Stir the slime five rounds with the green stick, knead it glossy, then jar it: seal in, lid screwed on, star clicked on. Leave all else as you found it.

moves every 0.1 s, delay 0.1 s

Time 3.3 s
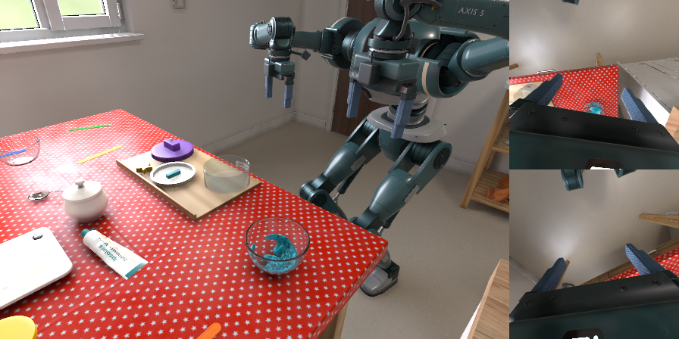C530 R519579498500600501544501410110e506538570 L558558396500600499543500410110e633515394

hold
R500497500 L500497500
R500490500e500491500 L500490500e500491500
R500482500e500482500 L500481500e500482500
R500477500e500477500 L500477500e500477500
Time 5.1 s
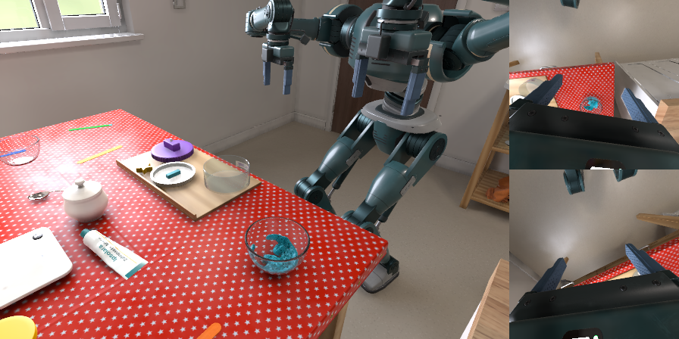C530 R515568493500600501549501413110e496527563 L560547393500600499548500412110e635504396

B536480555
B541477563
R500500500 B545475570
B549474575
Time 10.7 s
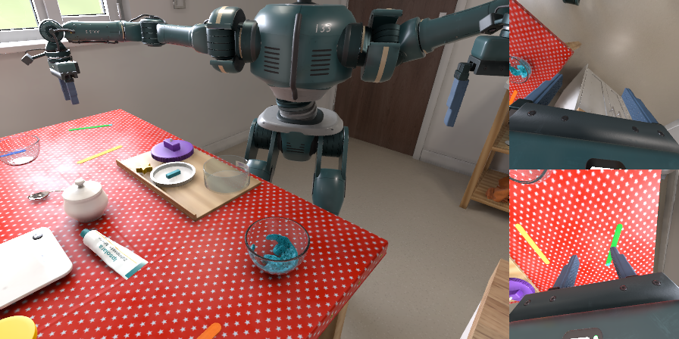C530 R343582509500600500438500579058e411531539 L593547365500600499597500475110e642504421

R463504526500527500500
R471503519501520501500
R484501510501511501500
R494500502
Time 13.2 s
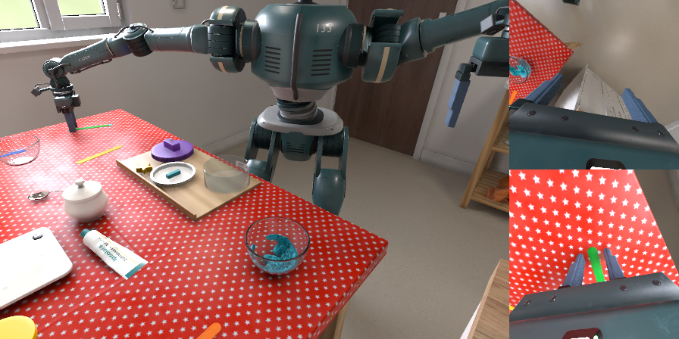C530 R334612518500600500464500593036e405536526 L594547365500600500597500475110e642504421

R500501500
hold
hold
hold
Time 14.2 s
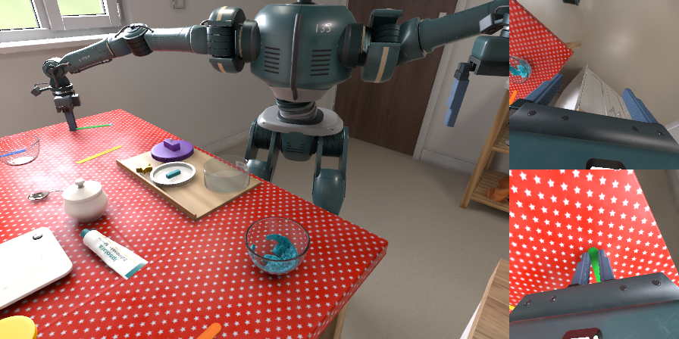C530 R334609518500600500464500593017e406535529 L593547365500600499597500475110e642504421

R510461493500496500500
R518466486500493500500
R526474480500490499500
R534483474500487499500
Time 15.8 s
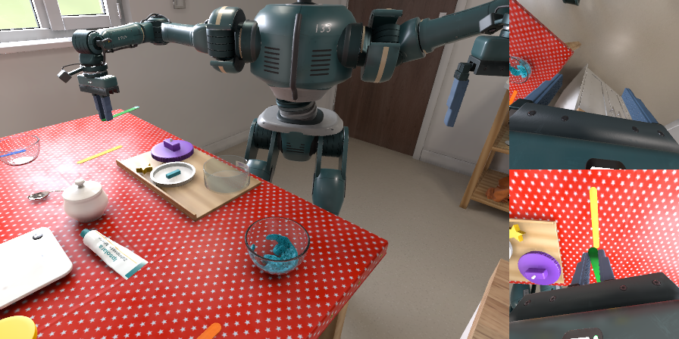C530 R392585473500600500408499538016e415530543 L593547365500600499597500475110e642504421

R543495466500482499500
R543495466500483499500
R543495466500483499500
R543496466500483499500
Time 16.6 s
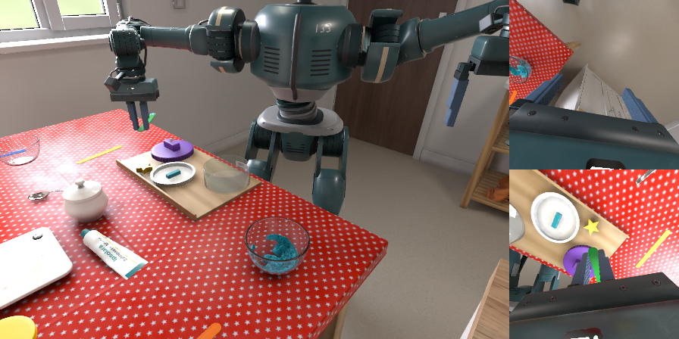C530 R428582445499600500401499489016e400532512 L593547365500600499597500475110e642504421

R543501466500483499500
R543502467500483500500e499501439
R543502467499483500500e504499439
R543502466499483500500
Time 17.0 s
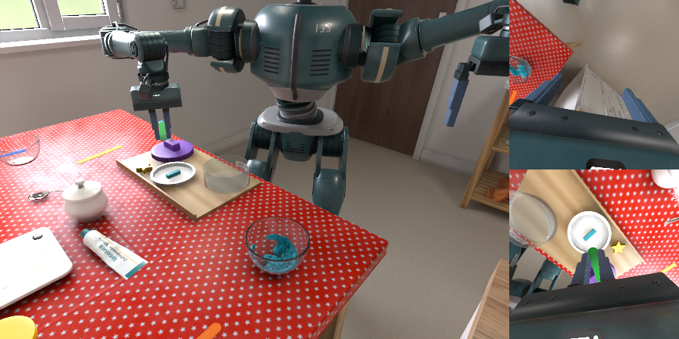C530 R446583431499600500407500464016e400533485 L593546365500600499597500475110e642503421

R543502467500483500500
R543501467500483499500
R543501467500483499500
R543501466499483500500
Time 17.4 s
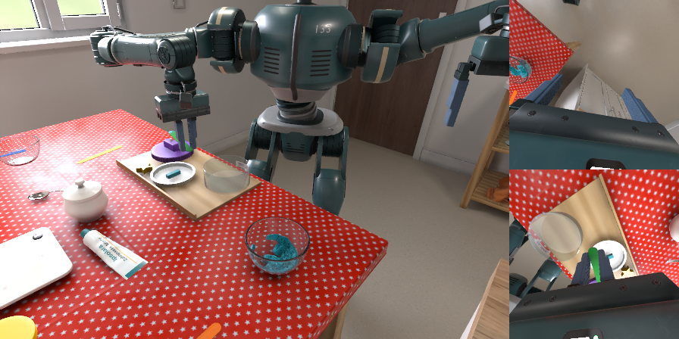C530 R464584417500600501418500442016e408534461 L593547365500600499597500475110e642504421

R543502466499483500500
R543502466499483500500e533497456
R543502467499483500500
R543501467499483500500
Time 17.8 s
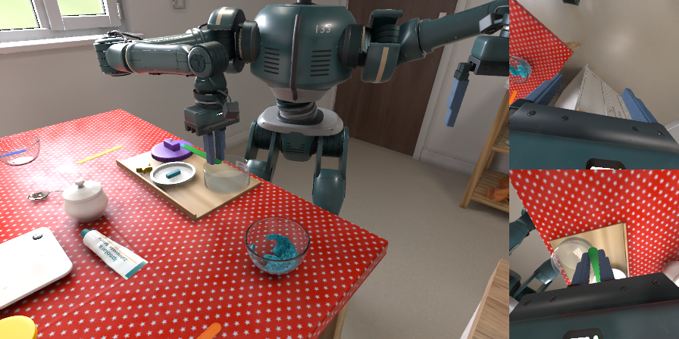C530 R483584402500600500435500424016e422534441 L593547365500600499597500475110e642504421

R542502466500483499500
R542502466500483499500
R542502466499482500500
R542501466499482500500
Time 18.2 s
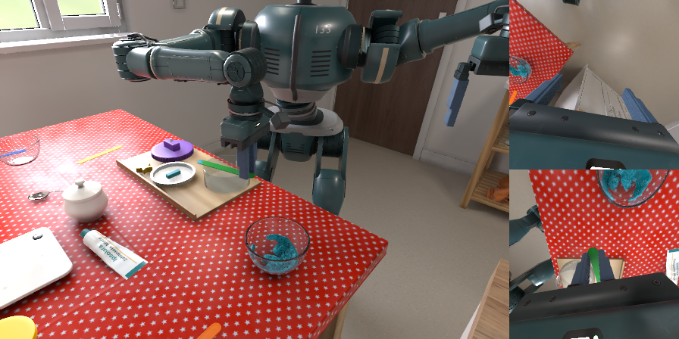C530 R501585388500600501456501410016e441534428 L593547365500600499597500475110e642504421

R542501466499483500500
R542502466499483500500
R541502467498483500500
R535501471498486500500
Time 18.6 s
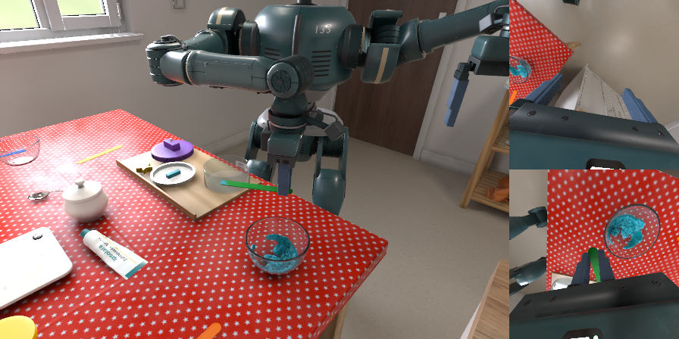C530 R519586374500600501481501402016e464534420 L593547365500600499597500475110e642504421

R526500477499489500500
R514500486
R504500495499498500500
R499500499
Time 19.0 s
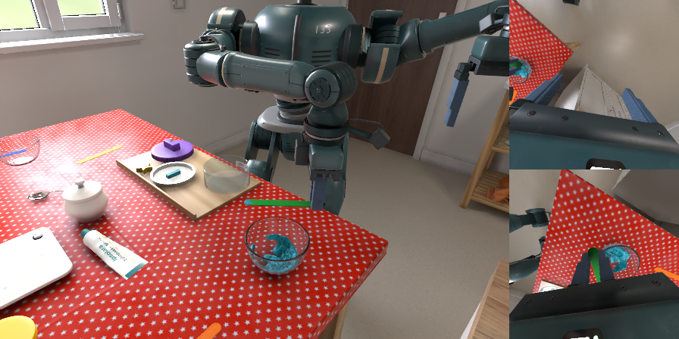C530 R529586367500600500494500400016e476533419 L593547365500600499597500475110e642504421

hold
hold
hold
R501511500
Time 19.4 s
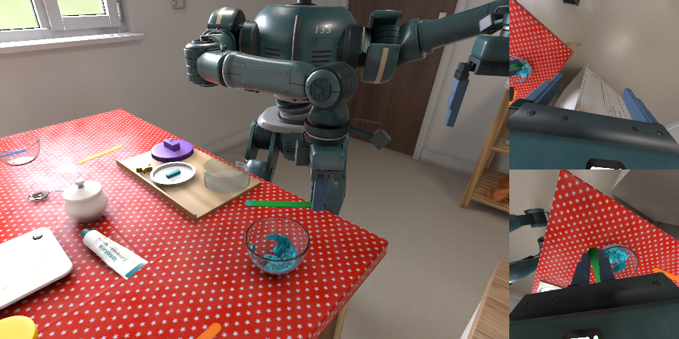C530 R529586367500600500494500400016e475533419 L593547365500600499597500475110e642504421

R503521500
R504525501
R503521500500500499500
R502514500
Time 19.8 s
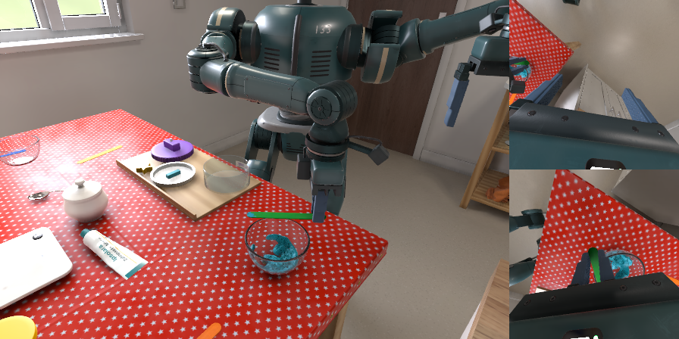C530 R530595367500600500494500400016e476538419 L593547365500600499597500475110e642504421

R501508500
hold
R500502500500500500510
R500502500500500500509
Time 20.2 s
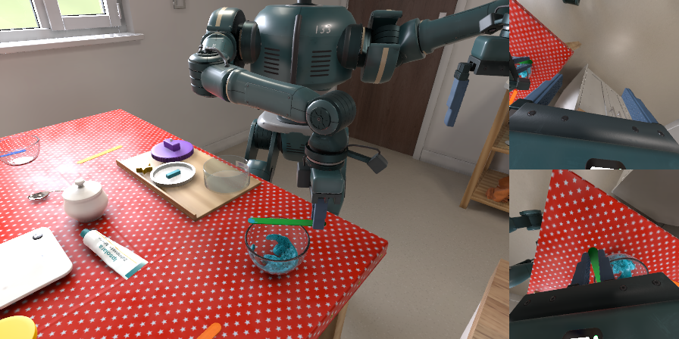C530 R530597367500600500494500400020e477539419 L593547365500600499597500475110e642504421

R500501500
hold
R500500500
R500502500
R500504500
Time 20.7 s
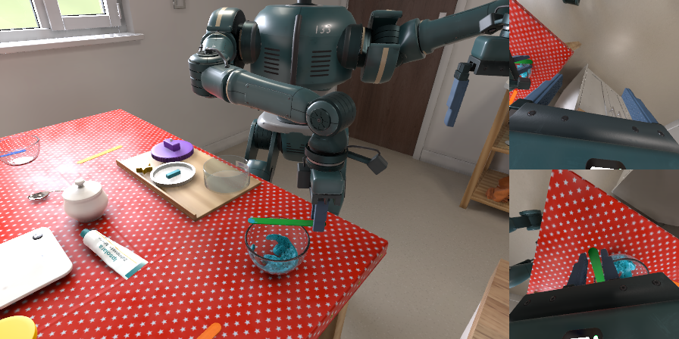C530 R530598367500600500494500400026e477539419 L593547365500600499597500475110e642504421

R500504500
hold
hold
R500500500500500500475
hold
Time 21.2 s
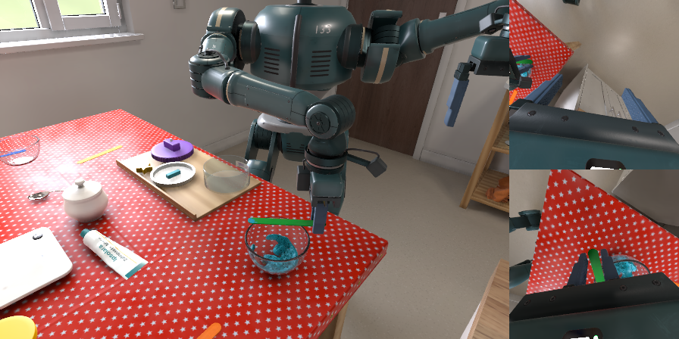C530 R530599367500600500494500400026e477540419 L593547365500600499597500475110e642504421

hold
hold
hold
hold
R500492500500500497500
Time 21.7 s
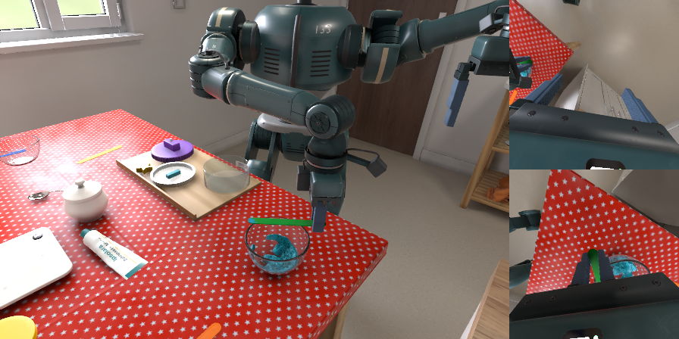C530 R530599367500600500494500400017e477540419 L593547365500600499597500475110e642504421

R500484500500500494500
R501478499500500490500
R502475498499500486500
R502474496499500482500
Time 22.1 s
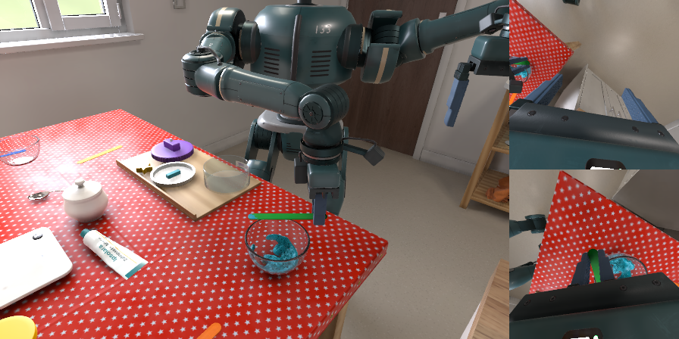C530 R530592366511599500494500400017e470538420 L593547365500600499597500475110e642504421

R502475495499500481500
R502477495499500480500
R502479494499500480500
R501481492499500480500
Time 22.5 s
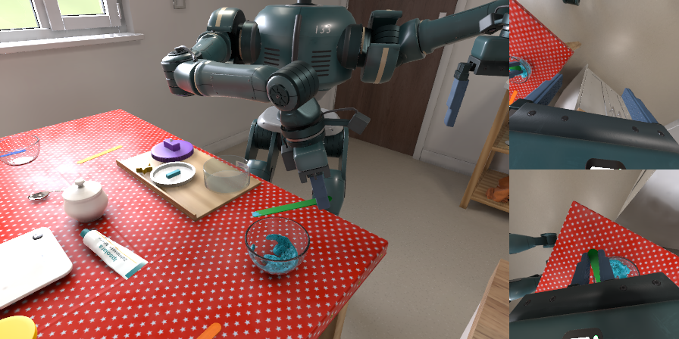C530 R531581364538593498494500400017e460540421 L593547365500600499597500475110e642504421

R501482491499500480500
R500483492499500480500
R498484492498500480500
R496486492498500481500
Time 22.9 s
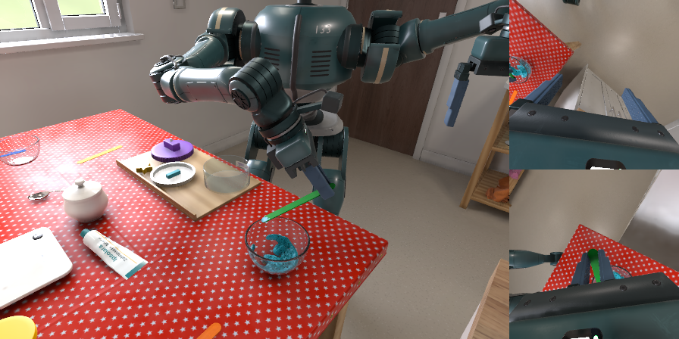C530 R531574361563578497494500400017e454546424 L593547365500600499597500475110e642504421

R495489493499500481500
R493491494499500480500
R490494495499500480500
R487497497499500480500
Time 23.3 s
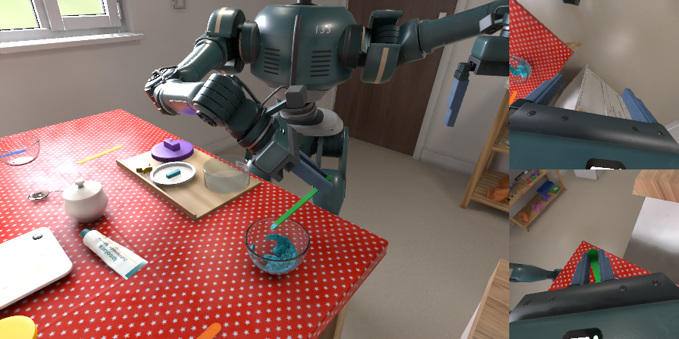C530 R529569358582557495494500400017e450554427 L593547365500600499597500475110e642504421

R486500498499500480500
R483503498499500480500
R483505499499500482500
R489505500499500489500
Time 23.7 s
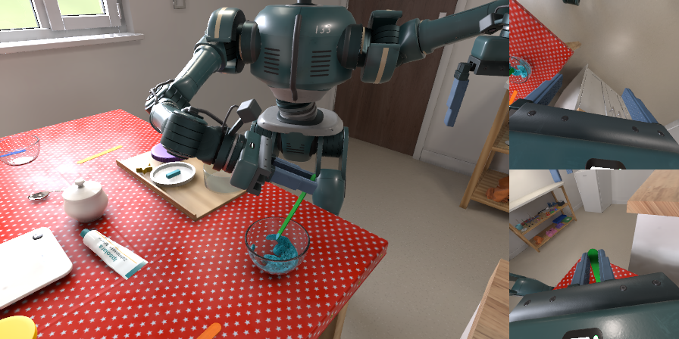C530 R522569357595531495494500400017e448564432 L593547365500600499597500475110e642504421

R496502501
R500500500500500499500
R500500500500500500500
R500501500
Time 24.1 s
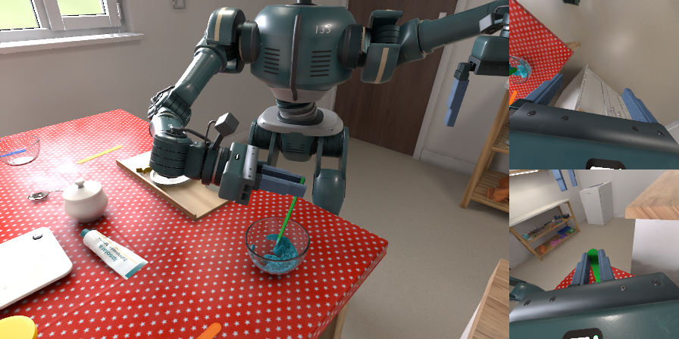C530 R520570357597524494494500400017e448566432 L593547365500600499597500475110e642504421

R497508503
R495515506
R500517511
R509514513
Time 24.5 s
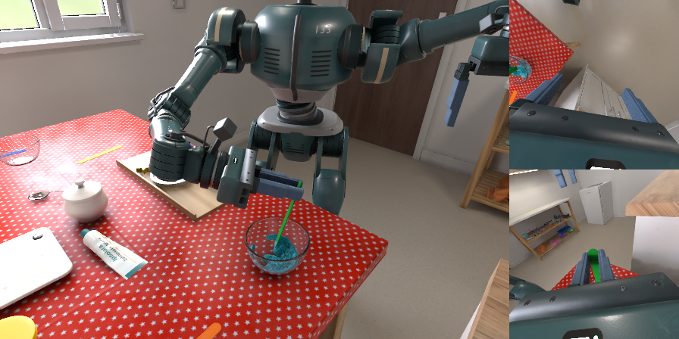C530 R519574359597524494494500400017e447569435 L593547365500600499597500475110e642504421

R516510506
R519506496
R515503485
R507501478
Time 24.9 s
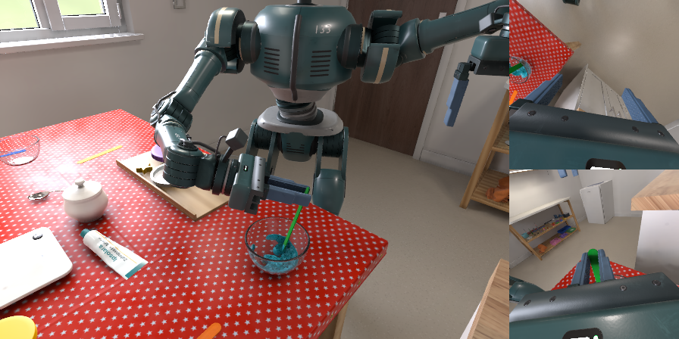C530 R526578360597524495495500400017e451570433 L593547365500600499597500475110e642504421

R496500476
R487500479
R479500487
R475500495
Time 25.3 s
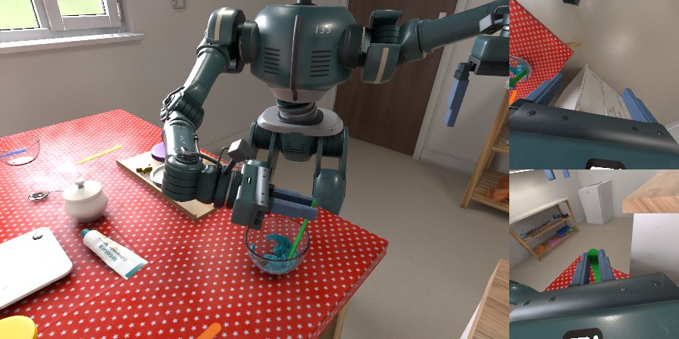C530 R523578351597524495495500400017e458563428 L593547365500600499597500475110e642504421

R476500506
R480500515
R489501523
R498500526
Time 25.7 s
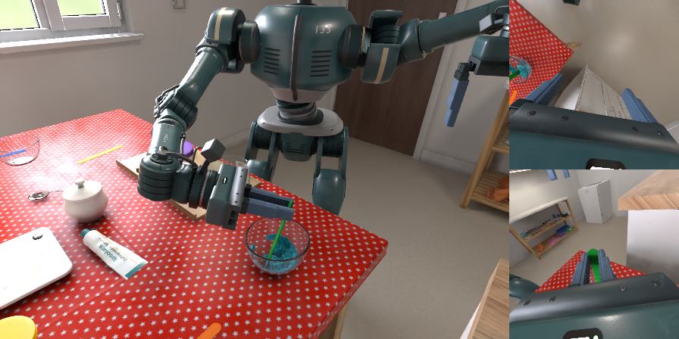C530 R514578355597525494494500400017e448567433 L593547365500600499597500475110e642504421

R510500524
R518499518
R524499509
R525500499
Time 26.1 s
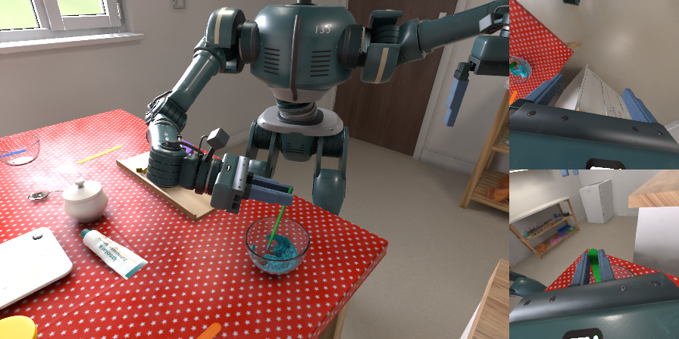C530 R519578363597524494494500400016e445572438 L593547365500600499597500475110e642504421

R522501488
R516500479
R506500476
R496500476
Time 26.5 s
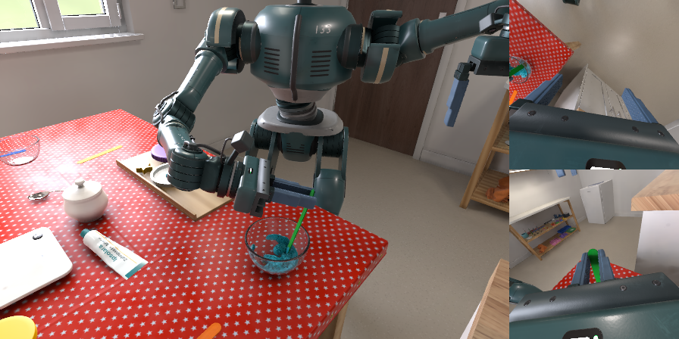C530 R527578358597524495495500400016e454568431 L593547365500600499597500475110e642504421

R486500481500501500500
R480500487
R476500497
R477500506
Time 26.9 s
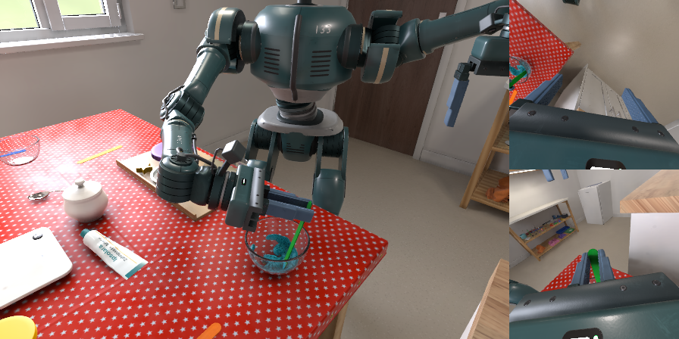C530 R521578351597524494494500400016e456563428 L593547365500600499597500475110e642504421

R482501515
R489500520
R500500522
R509500521
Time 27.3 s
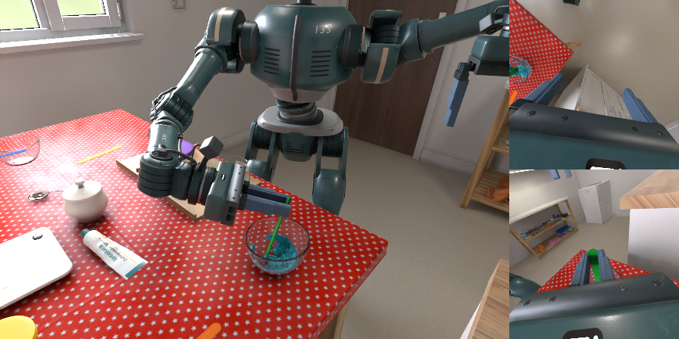C530 R514578357597524494494500400016e446569435 L593547365500600499597500475110e642504421

R517500516
R521499509
R522500499
R520500490
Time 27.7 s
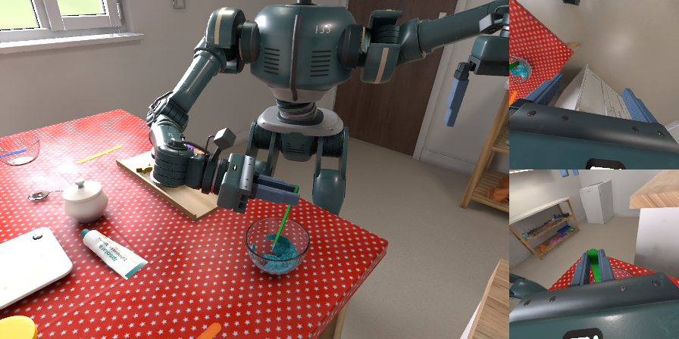C530 R521578363597524494494500400016e447572437 L593547365500600499597500475110e642504421

R514500482
R507500480
R502500486
hold
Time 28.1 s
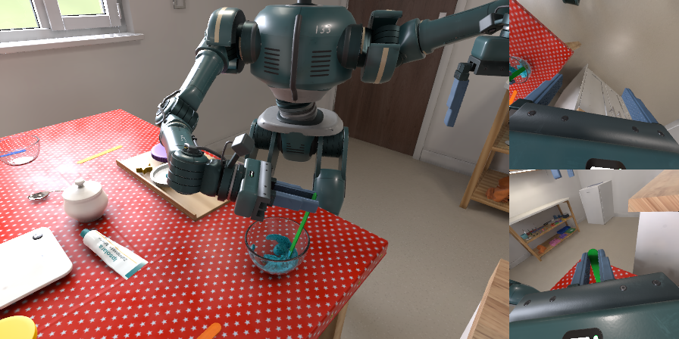C530 R526578356597524495494500400016e454568431 L593547365500600499597500475110e642504421

R500500499
hold
R499500499
R494501492
R488501486
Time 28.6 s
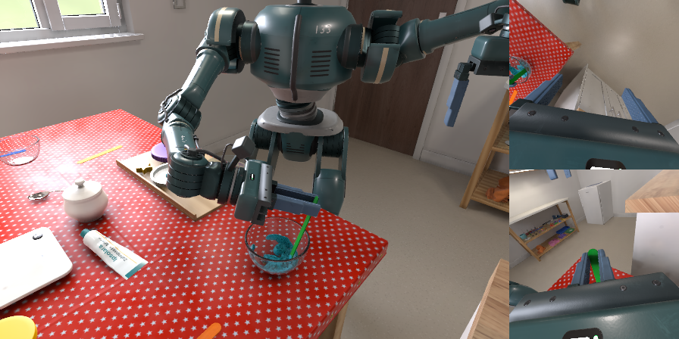C530 R526578355597524494494500400016e455567430 L593547365500600499597500475110e642504421

R482501489
R479500496
R478500505
R482500513
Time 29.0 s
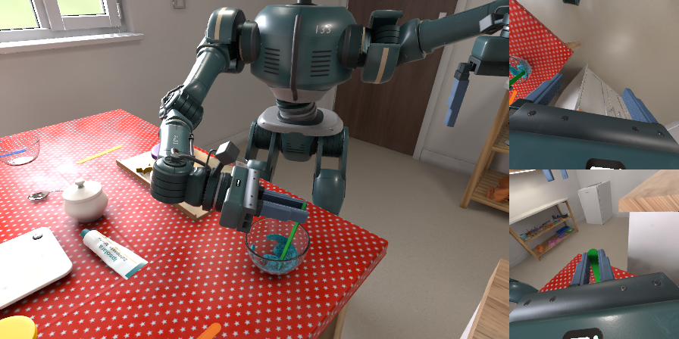C530 R518578351597524494494500400016e454564429 L593547365500600499597500475110e642504421

R490501519
R498500522
R509500522
R516500518
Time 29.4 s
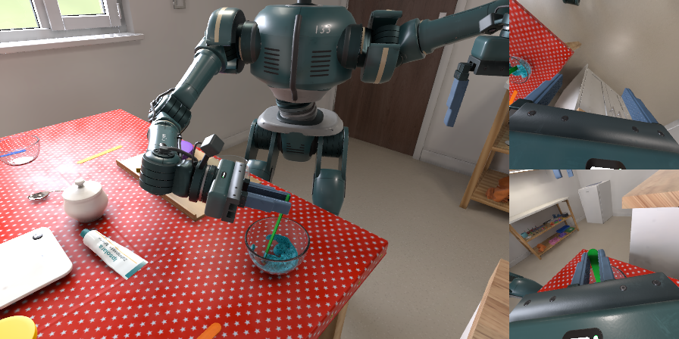C530 R515578359597524494494500400016e445570436 L593547365500600500597500475110e642504421

R522500508
R524500499
R522500489
R515500481
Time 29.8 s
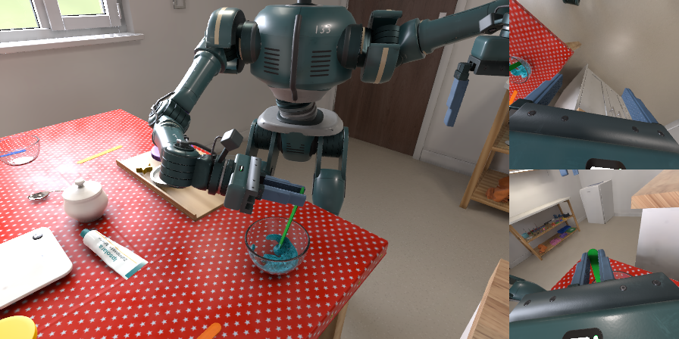C530 R524578362597524494494500400016e449571435 L593547365500600499597500475110e642504421

R505500477
R496500476
R487500480
R480500487
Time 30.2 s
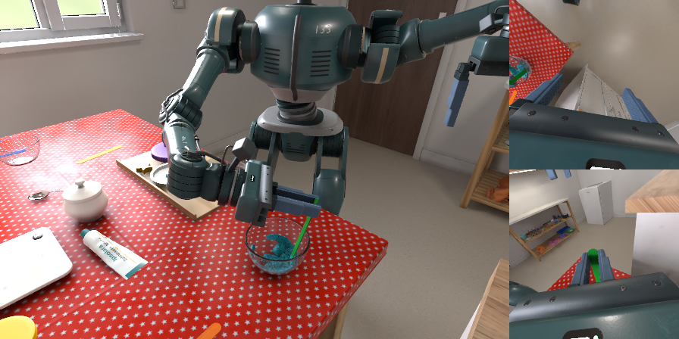C530 R526578352597524495494500400016e458564428 L593547365500600499597500475110e642504421

R476501497
R476500506
R481501515
R489500521
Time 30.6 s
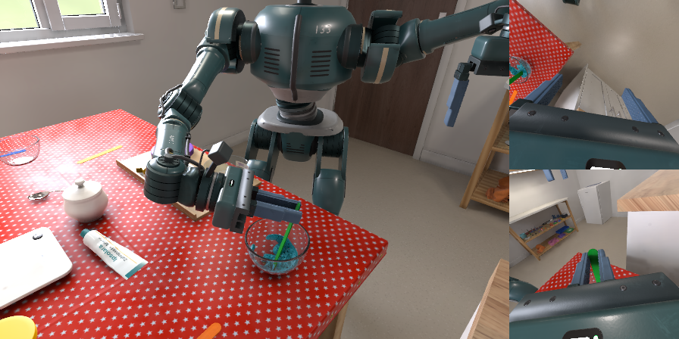C530 R516578352597524494494500400016e452565431 L593547365500600499597500475110e642504421

R500500524
R509500522
R517500516
R522499508
